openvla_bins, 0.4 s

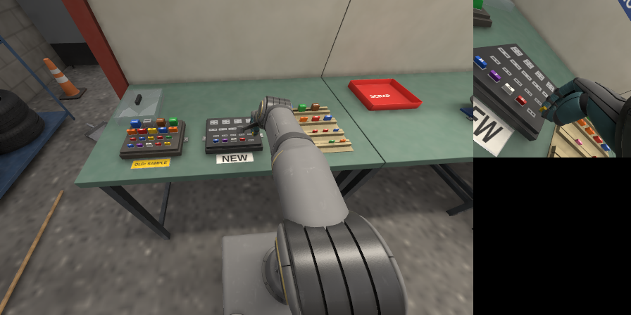R 64 -90 616, -1 54 84, -8 -84 54, 1, tips 13 31 104, 20 45 105, 5 45 106. Base. Camera 504, 0 -62 -78

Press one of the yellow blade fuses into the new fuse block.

126 132 134 128 128 128 0 128 128 128 128 128 128 128 128 128 128 128 128
